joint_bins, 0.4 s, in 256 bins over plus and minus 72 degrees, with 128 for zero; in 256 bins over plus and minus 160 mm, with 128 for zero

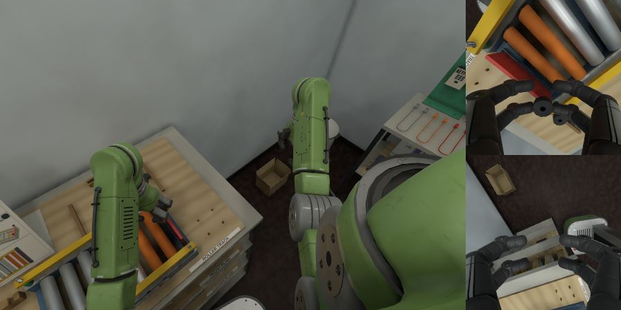R joints 32 -13 79 47 118 150 -85, 445 -423 1029, 0 0 -100, -99 14 0, 42, tips 19 -29 131, 18 29 131, -18 29 130, -18 -29 130. L joints -21 -19 73 64 110 159 10, 448 59 1015, 1 1 -100, 53 85 1, 22, tips 19 19 131, 18 -19 131, -18 -21 131, -18 20 131. Torso joints 803. Base. Head -26 52. Camera 100 -34 1643, 55 -27 -79, -44 -90 0

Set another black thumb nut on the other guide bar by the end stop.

128 128 128 128 128 128 128 84 128 128 128 128 128 128 128 128 128 128 128 128 107 99 138 149 119 138 140 45 128 128 128 128 128 128 128 128 128 128 128 128 128 128 128 128 128 128
